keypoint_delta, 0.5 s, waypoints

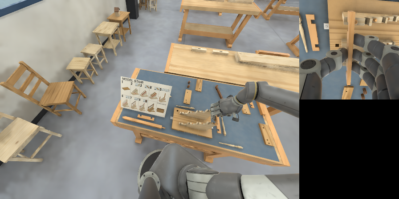R 463 657 297, -9 100 2, -97 -10 23, 2, tips 0 -13 175, 30 12 177, 0 12 178, -30 13 177. Base. Camera 869, 0 84 54, 100 0 0

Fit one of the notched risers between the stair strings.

R438483513496499500505500498t500526485i500485494m500484493r500486494 B500500500
